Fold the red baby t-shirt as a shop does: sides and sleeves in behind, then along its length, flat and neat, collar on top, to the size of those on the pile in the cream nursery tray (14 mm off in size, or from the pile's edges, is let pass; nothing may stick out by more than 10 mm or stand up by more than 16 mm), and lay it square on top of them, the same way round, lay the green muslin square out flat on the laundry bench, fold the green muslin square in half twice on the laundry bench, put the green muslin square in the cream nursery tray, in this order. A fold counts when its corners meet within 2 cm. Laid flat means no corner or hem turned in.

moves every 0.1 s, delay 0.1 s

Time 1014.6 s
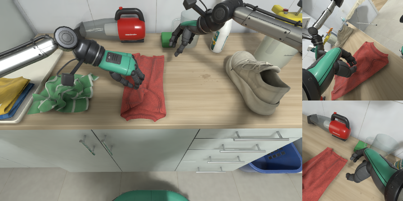C552 R523582382459591494486500599048t515515624i524578625m507578626r490540566l479539559e596541291 L483589338523596518403521511004t515462623i524443625m506442624r490460565l479461559e390551277 E500546

L500507500i500499500
L500506499
L500505499
L500506500500500498500
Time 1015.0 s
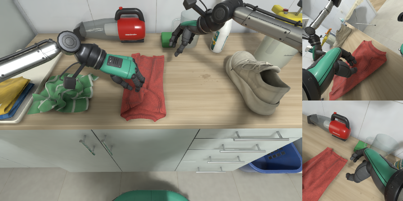C552 R523582382459591494486500599048t515515624i524578625m507578626r490540566l479539559e596541291 L483592338523596518403521512010t515466625i524441625m506441625r490460566l478461560e390552277 E500546

L499508500
L499508500499500498500
L499508500500500497500
L500508500500500497500
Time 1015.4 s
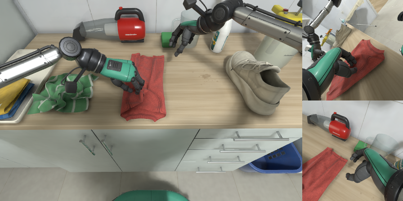C552 R523582382459591494486500599048t515515624i524578625m507578626r490540566l479539559e596541291 L483596338526595518404524512010t515466625i524441625m506441625r490460566l478461560e390554276 E500546

L500507500500500497500
L500504500
Lt500502500i500498500m500497500
L502501499500499503500t500504500i500497500
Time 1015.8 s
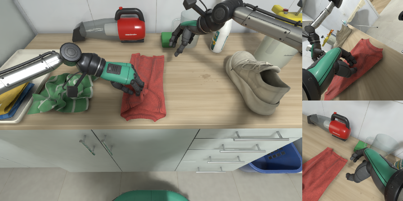C552 R523582382459591494486500599048t515515624i524578625m507578626r490540566l479539559e596541291 L483598338529594518405527512010t515465625i524441625m506441625r490460566l478461560e390556275 E500546

L504501499500499506500i500498500m500498500
L505500499501499506500t501508500i500495500m500496500e502492507
L505500500501499505500t501506500i500498500m500497500
L504500500500499504500t502509499i500494500m500493500
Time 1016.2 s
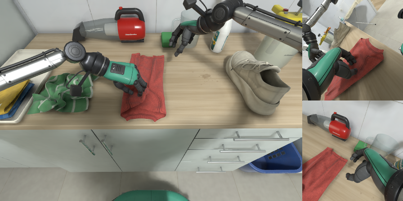C552 R523582382459591494486500599048t515515624i524578625m507578626r490540566l479539559e596541291 L484598338522596519403520511018t514470624i524437625m506437625r490460566l478461560e391554276 E500546

L504500499500499504500t501507500i500497500m500497500
L504500499501499504500t501511500i500492500m500493500
L504500499501500503500t501508500i500496500m500497500
L504500500500500502500t501512500i500491500m500493500
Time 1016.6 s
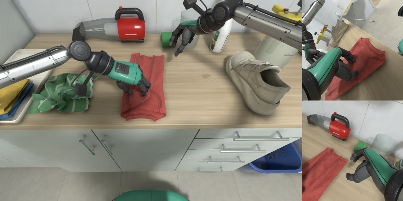C552 R523582382459591494486500599048t515515624i524578625m507578626r490540566l479539559e596541291 L486598338516597520401514510032t515478624i524431625m506431625r490460566l478461560e392552279 E500546

L505500500500499502500t501508500m500496500
L505500500500499502500t501511500i500488500m500492500
L504500499500500502500t501508500
L504501499500500502500t501511500i500487500m500489500
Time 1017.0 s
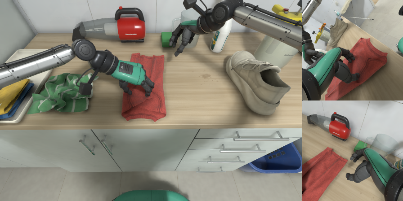C552 R523582382459591494486500599048t515515624i524578625m507578626r490540566l479539559e596541291 L488598338513597520401511509049t516487623i524422625m506425625r490460566l478461560e394552280 E500546

L504501499500500502500t500508500m500491500
L504500500t500511500i500488500m500487500
L504500500501500501500t500509500i500492500m500490500
L505500500501500501500t500510500i500497500m500494500
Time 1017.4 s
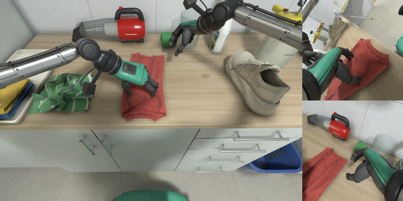C552 R523582382459591494486500599048t515515624i524578625m507578626r490540566l479539559e596541291 L489598338510597520401509509071t515497624i524409625m506412625r490460566l478461560e395551282 E500546

L505500499500500501500i500502500m500499500
Lt500500501m500501500
Lt500486501i500505501m500505500r500500499l501500499
Lt501476500i500508501m500509500r500500497l501500497
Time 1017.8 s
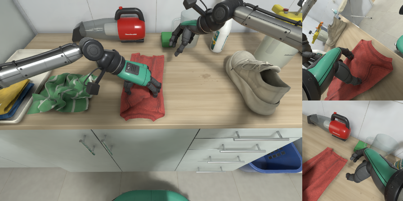C552 R523582382459591494486500599048t515515624i524578625m507578626r490540566l479539559e596541291 L491598338509598520401507509078t515502624i524409625m506409625r490460566l478461560e396551283 E500546

Lt501473499i499510501m500510499
Li499509500m500509499r500500497
Li500508499m500508499r500500497l501500497
Lt500497499i500507499m500507500
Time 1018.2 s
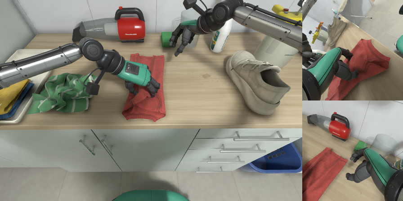C552 R523582382459591494486500599048t515515624i524578625m507578626r490540566l479539559e596541291 L491598338509598520401507509040t516476624i523420626m506421624r490460563l479461557e396551283 E500546

Lr500500497
Lt500501500i500503500m500503501r500499497l500499498
Lt500502501r500499498l500499499
Lt500503501r499498500
L500499500i501501500m500501500r499499502l500500502
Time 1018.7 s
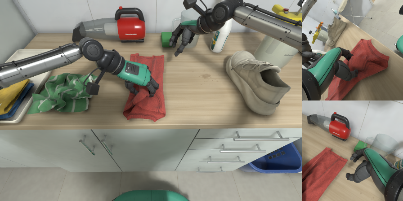C552 R523582382459591494486500599048t515515624i524578625m507578626r490540566l479539559e596541291 L491598338509598520401507509034t515476624i523426625m506427625r491460559l479460553e396551283 E500546

L499499500500500499500r500500502
Lt500505501i500497501m500496501r500500502
L499499500500499499500t500504500i500499500m500498500r500501504l501501503
Lt500510500i500493500m500492500r500501505l501502503
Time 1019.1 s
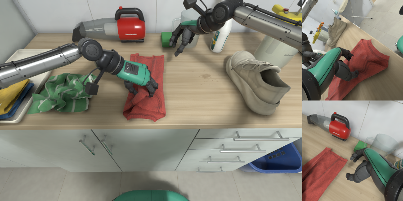C552 R523582382459591494486500599048t515515624i524578625m507578626r490540566l479539559e596541291 L491598338510597520401508509039t515479624i524425626m506426625r490459561l479460555e396551283 E500546

L499499500500500499500t500503500i500499500m500499500
Lt500507500i500494500m500494500l500500502
L499500500t500502500i500499500m500498500
L499500500t500508500i500493500m500493500
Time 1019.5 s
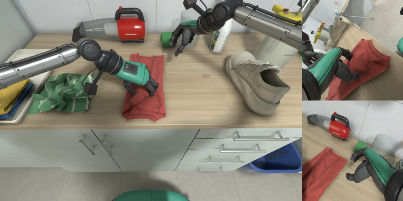C552 R523582382459591494486500599048t515515624i524578625m507578626r490540566l479539559e596541291 L490598338511597520401509509050t515485624i524421626m506421625r490460566l479462559e396551282 E500546

L498500500500499501500t500502500i500499500m500499500
Lt500507500i500494500m500494500
L498500499t500512500i500490500m500490500
Lt500516499i500488500m500488500
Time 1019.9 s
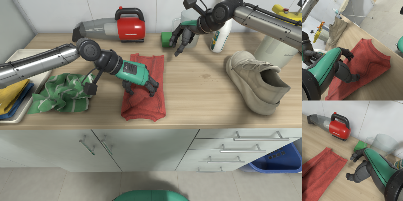C552 R523582382459591494486500599048t515515624i524578625m507578626r490540566l479539559e596541291 L490598338510597520401509508060t515491624i524416626m506415625r490460566l479461559e395551282 E500546

Lt500515499m500492500
Lt501510499
hold
Lt501499500m500501500
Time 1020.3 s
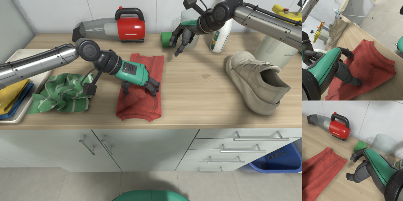C552 R523582382459591494486500599048t515515624i524578625m507578626r490540566l479539559e596541291 L489598338510597520401509508087t515507624i524405626m506405625r490460566l479461559e395551282 E500546

Lt500487502i500503500m500505500r500499499l500500499
Lt501477502i499508501m500509500r500500497l500500498
Lt501473501i499511501m500511499l501500497
Lt501484500i500507500m500507499r500500497
Lt500495499i500504499r500500497l501499497
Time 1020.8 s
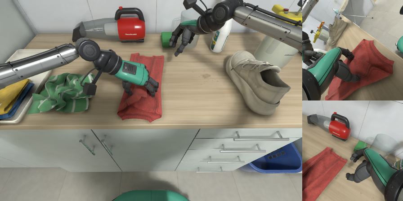C552 R523582382459591494486500599048t515515624i524578625m507578626r490540566l479539559e596541291 L489598338510597520401508508060t515489626i523412627m506414625r490460564l479461557e395551282 E500546

Lt500498499i500506499m500506500r500500497
L500499500t500500499i500505499r500500497l500500498
R501499498 L500496500t500500499r500499498l500499498
R503498496e505496497 L500492500i500503500m500504501l500499499
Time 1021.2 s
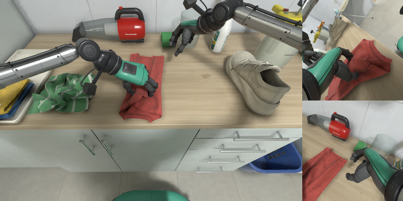C552 R523582382459591494486500599048t515515624i524578625m507578626r490540566l479539559e596541291 L489598338510597520401508508046t515482624i523420625m506421625r490460560l479460554e395551282 E500546

R504498494 L500489500r499499501l500499501
R504498493i500501500m500501500 L500489500m500502500l500500502
R504499493500501501500 L500489499t500507501i501495500m500493500r500500504l500501504
R503499492t500499500 L500489500t500513501i501489500m500487500r500500504
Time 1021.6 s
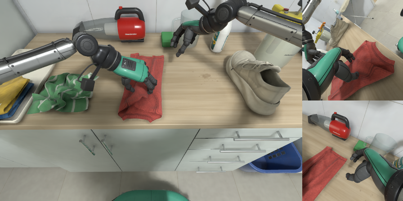C552 R524581379459591494486500599048t515515624i524579625m507579626r490540566l479539559e599539289 L489594338510597520401509508044t515482624i523423625m506425625r490459560l479459554e395550282 E500546

R502499495 L500492500t500517500i500484500m500482500l500500503
Lt500513500r500500502l500500502
L500500500i500493500r500500502
L500500500t500501500i500500499m499500500
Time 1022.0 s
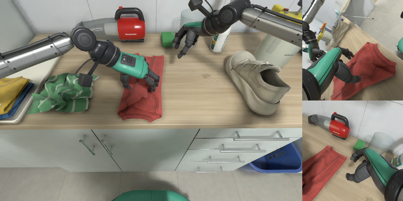C552 R525581378458591495487500599050t515514624i524579625m507579626r490540566l479539559e601540288 L489591338510597520401509508076t515498624i523408626m506407625r490459564l478460558e395549282 E500546

R501499497 L499497500499498500500i500501500m500502500l501501501
R502499494 L497494499498494499500t500500499m500501500
R503499492 L496492499497492499500t500498500i500502500m500501500
R503499490 L495492499496491499500t500494501i500505500m500503500r500500499l500500499
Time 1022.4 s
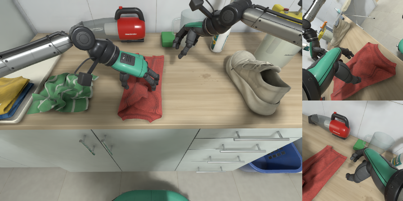C552 R526581376458591494487500599050t515514624i524579625m507579626r490540566l479539559e602539287 L489590337510598519400509503077t515499624i524407625m506407625r490459566l479461559e394548281 E500546

R503499490 L495492500495489499500t500498500i501500500m500501500r500501500l500499500
R502499489500501501500t500499500i500501500m500501500 L495491500495488499500i501500500m500501500l500500501
R502499488 L495491500495488499500i500499500r500500501l500500501
R501499487 L494491500495487499500t500499500i500501500m500501500
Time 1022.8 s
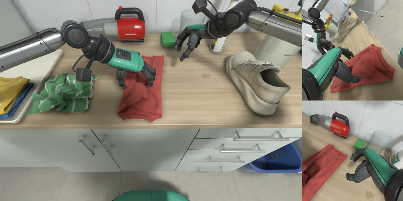C552 R527581372457590495487499599050t515514624i524579625m507579626r490540566l479539559e605539284 L487586337509599514401511487073t515497624i524409625m506409625r490460566l479461559e392547280 E500546

R501500487 L493492500494486499500t500499500
R500500486499500500500 L494493499494486498500t500498500i500501500
R499500485 L493493500494486498500t500499500m500501500
R498499485 L494494500494485498500t500499500i500501500
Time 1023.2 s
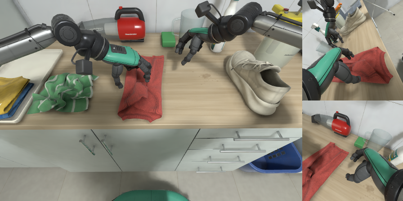C552 R527580366457590495488500599051t515514624i524580625m507580626r490540566l479539559e608539281 L484583337509599507407511466071t515496624i524410625m506410625r490460566l479461560e389545278 E500546

R498499485500501500500 L494495501494484499500t500496500i500502500m500502500r500500499
R497500485t500499500i500501500 L494496501493484499500t500498500m500501500e496493497
R495500484m500501500 L494498500493484497500t500496500m500502500
R493500483500500501500 L493499500494483496500t500499500i500501500
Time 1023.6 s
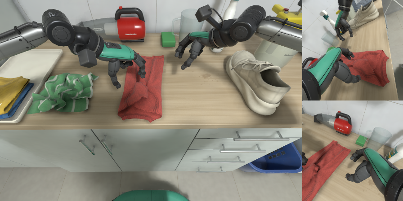C552 R526580360457590495489500599051t515513624i524580625m507580626r490540566l479539559e611539277 L481581337511599500418509444067t515493624i524411625m506411625r490460566l479461560e387543276 E500546

R493500485 L494500500495486496500i500502500m500502500
R493501488500501501500 L496501499497490496500
R494501489e502497498 L496502499498491496500
R494501489501500500500 L496502500498491497500i500501500m500501500
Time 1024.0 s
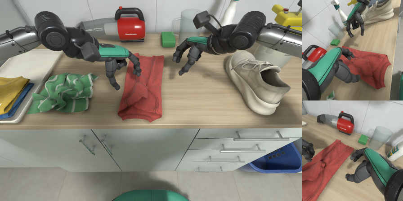C552 R523581354456590496490499599053t515513624i524581625m507581626r490540566l479539559e613540275 L479581337518598495432509427064t515492624i524413625m506413625r490460566l478461560e385542273 E500546

R493501490501500500500 L496502500498491497500
R493503489 L497502500498492496500t500499500i500501500
R492503488501501500500 L497503499498492496500m500501500
R492502489 L497503499498491496500i500501500
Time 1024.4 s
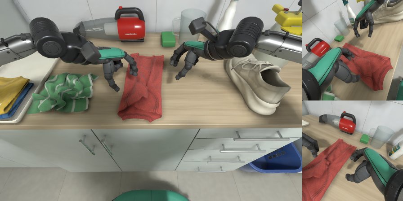C552 R521582349456590497490498599053t515513624i524581625m507581626r490540566l479539559e614539274 L478581337524597495443510419063t515492624i524414625m506414625r490460566l478461560e383543270 E500546

R492502489 L496503500498491496500m500501500
R492503489500500501500 L497503500498492496500t500499500i500501500m500501500
R492504489 L497504500497492497500t500496500i500502500m500502500l500500499
R492504490501500500500 L497504499497492497500t500499500m500501500
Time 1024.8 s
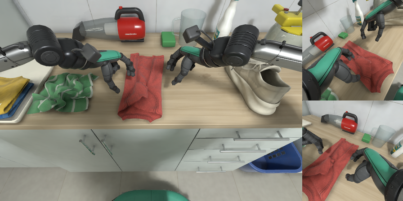C552 R517583344455589498491497600053t515513624i524581625m507581626r490540566l479539559e614540274 L476583337530595496455510412062t515492624i524415625m506415625r490460566l478461560e382543267 E500546

R492503491501500500500 L497504499498492496500i500501500m500501500
R492503491 L498504500498491496500t499500500i500501500m500501500r500500501l501500500
R493504491501501500500 L498504500498491497500t500499500
R493504492 L498504500498492497500i500501500
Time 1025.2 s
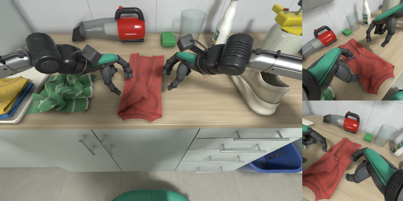C552 R514584340455589500491496600053t515513624i524581625m507581626r490540566l479539559e613542274 L475585337536593496467509406059t515490624i524416625m506416625r490460566l478461559e381544265 E500546

R492505492501501501500 L497505499497490495500t500496500i500502500m500502500
R491507492 L497507499497486494500t500499500i500501500m500501500
R491508494 L499508499497488495500m500501500
R493507496 L500508500498493497500
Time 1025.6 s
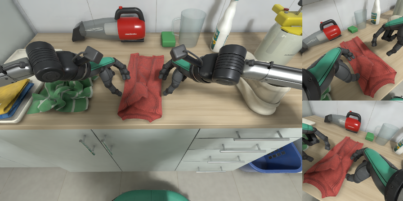C552 R510587337454589502493495600053t515513624i524581625m507581626r490540566l479539559e612544275 L474587337543590499484507402055t515487624i524418625m506417625r490460566l479461559e380545263 E500546

R495508498 L501508500
R495508499e496502504 L501508499500499499500
R495508499e496502504 L501508499
R495508500e497503503 L502509500
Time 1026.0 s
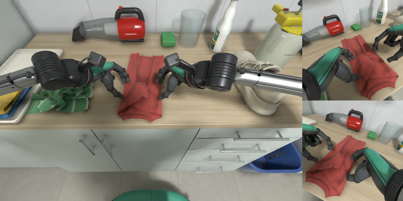C552 R507591335454589501493495600053t515513624i524581625m507581626r490540566l479539559e610546277 L475591336546589501490506401055t515488624i524418625m506418625r490460566l479461559e380547263 E500546

R496509500 L502509500
R496508500 L502508500
R497508500 L502508500e502500503
R497507500 L503507500
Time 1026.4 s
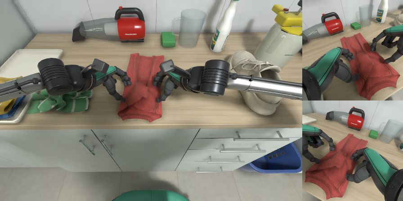C552 R505594336454589501493495600053t515513624i524581625m507581626r490540566l479539559e609547278 L476595337546589501490506401055t515488624i524418625m506418625r490460566l479461559e381549263 E500546

R497506501 L503506500
R498506501 L503506499
R499504500 L502504500
hold
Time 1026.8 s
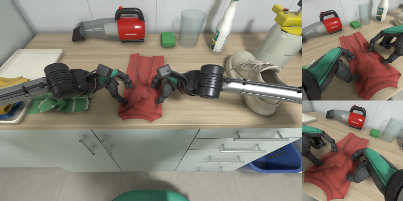C552 R504598336454589501493495600053t515513624i524581625m507581626r490540566l479539559e608549279 L477598337546589501490506401055t515488624i524418625m506418625r490460566l479461559e381550264 E500546

hold
Li500501500m500501500
R502501500500501500500m499501499
L499500500500499500500
R503500500t500499500 Lm501501500
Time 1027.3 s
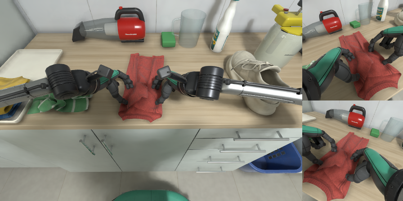C552 R505598336454589502494495600053t515513624i524581625m506581625r490540566l479539559e608549279 L477598337546589501491506401055t515488624i524419625m506418625r490460566l479461559e382550264 E500546

R503500500t500499500 Lt500499500
R502500500
R502500500m500500501 L500501500500499500500
R503500500
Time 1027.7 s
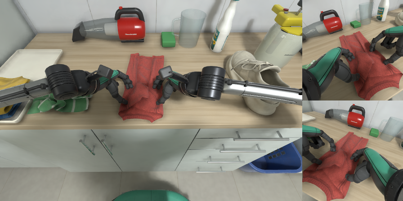C552 R506598336454589502494495600054t515512624i524581625m506582625r490540566l479539559e609549278 L477598337546589501492506401054t515488624i524419625m507419625r490460566l479461559e381550264 E500546

R503500500500501500500 L500500499m499500500
R503500500 L500500500500499500500
R503501500
Rm500499500 L500500500
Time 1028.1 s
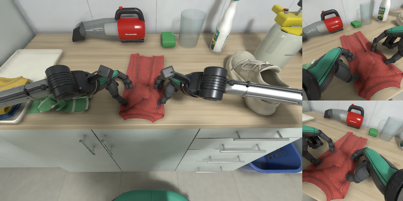C552 R507598336454589502495495600054t515512624i524581625m506582625r490540566l479539559e609549277 L477598337546589502493506400054t515488624i524419625m506419625r490460566l479461559e381550264 E500546

R501500500
hold
hold
Lt499500501
hold
Rt499500500
hold
Lt499501499
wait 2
R500500499 L500501498
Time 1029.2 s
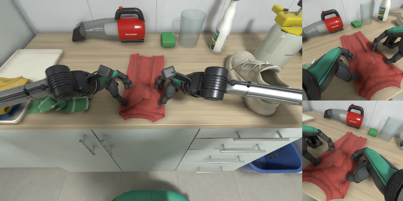C552 R507598336454589502495495600053t515512624i524581625m506581625r490540566l479539559e610549277 L477598337546589502493506400054t515488625i524419625m506419625r490460566l479461559e381550264 E500546

R500500498 L500500496
R500500497 L499500495500499500500
R500500497 L500500496
R500500497 L500500496
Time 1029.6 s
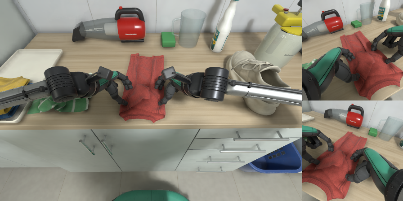C552 R507598335454589502495495600053t515512624i524581625m506581625r490540566l479539559e610549276 L476598335546589502494506400054t515488624i524419625m506418625r490460566l479461559e381550263 E500546

R500501497t499499500 L500500495t499501500
R500500497 L500500495
R500500497500499500500 L500501496
R500500498m500500499 L499501496500499500500
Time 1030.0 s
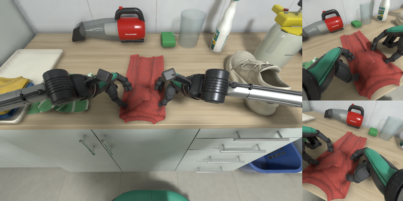C552 R507598334454589502495495600053t515512624i524581625m506581625r490540566l479539559e610549276 L476598334546589502494506400054t515488624i524419625m506418625r490460566l479461559e380550262 E500546

R500501498 L499500495m500501500
R500500497 L500500495
R500500497t500499500 L500500496
R500500497 L500500496
